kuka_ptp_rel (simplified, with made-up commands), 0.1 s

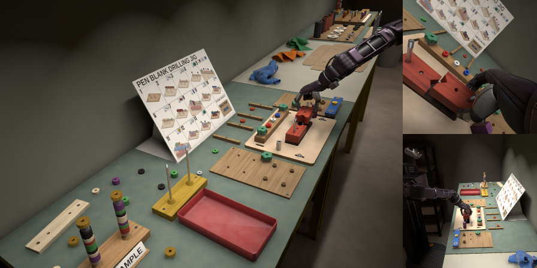R joints 111 39 -124 114 58 -48 75, 519 -85 71, 0 0 -100, 96 29 0, 41, tips 12 12 104, 20 65 105, 6 65 106, -8 33 50, -18 33 45. Torso joints 630. Base. Camera -35 866 588, 67 -54 -51, -65 -76 -5

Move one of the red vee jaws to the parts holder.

PTP_REL {A1 1.28, A2 0.14, A3 0.50, A4 -0.05, A5 2.15, A6 -0.45, A7 -1.39}
GRIP(26.0)
SET_thumb({thumb_x -0.2, thumb_y -2.0, thumb_z 0.5})
SET_index({index_x 0.2, index_y 1.9, index_z 0.5})
SET_little({little_x -0.3, little_y 1.0, little_z -1.1})
